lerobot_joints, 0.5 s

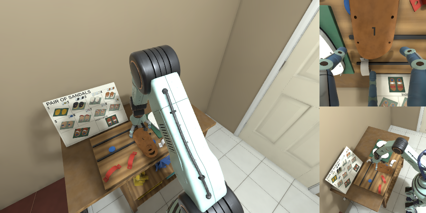R joints 24 31 109 12 19 -75, 473 -219 84, 23 -9 -97, 74 66 12, 103, tips 0 -74 146, 66 39 146, -25 15 148. Torso joints 278. Base. Camera 23 143 737, 46 -61 -65, -80 -60 0
{"j1.pos": 24.4, "j2.pos": 31.0, "j3.pos": 108.6, "j4.pos": 12.2, "j5.pos": 19.5, "j6.pos": -75.5, "grip.pos": 73, "thumb_x.pos": 0.0, "thumb_y.pos": -73.6, "thumb_z.pos": 146.2, "index_x.pos": 65.6, "index_y.pos": 38.9, "index_z.pos": 146.1, "middle_x.pos": -25.2, "middle_y.pos": 14.6, "middle_z.pos": 148.0, "t1.pos": 278.0, "forward.pos": 0.0, "left.pos": 0.0, "turn_left.pos": 0.0}

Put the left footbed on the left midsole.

{"j1.pos": 24.0, "j2.pos": 31.1, "j3.pos": 108.8, "j4.pos": 12.1, "j5.pos": 19.1, "j6.pos": -75.5, "grip.pos": 73, "thumb_x.pos": 0.0, "thumb_y.pos": -74.4, "thumb_z.pos": 146.1, "index_x.pos": 65.7, "index_y.pos": 38.8, "index_z.pos": 146.0, "middle_x.pos": -24.3, "middle_y.pos": 13.8, "middle_z.pos": 148.6, "t1.pos": 278.0, "forward.pos": 0.0, "left.pos": 0.1, "turn_left.pos": 0.0}
